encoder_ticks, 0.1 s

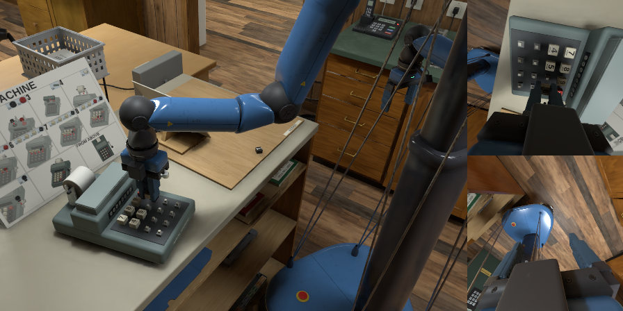R joints 0 -37 131 0 -94 0, 210 -214 945, 0 0 -100, 0 -100 0, 94. L joints 79 13 88 0 -101 52, 161 642 945, 0 -1 -100, 75 66 0, 18. Torso joints 829. Base. Camera -570 818 1636, 69 -38 -62, -46 -89 3
2042,1625,3543,2048,976,2053,94,2951,2194,3046,2051,900,2640,18,829,0,0,2048

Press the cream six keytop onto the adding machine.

2045,1625,3542,2048,976,2050,94,2953,2203,3011,2047,933,2658,0,829,0,0,2048
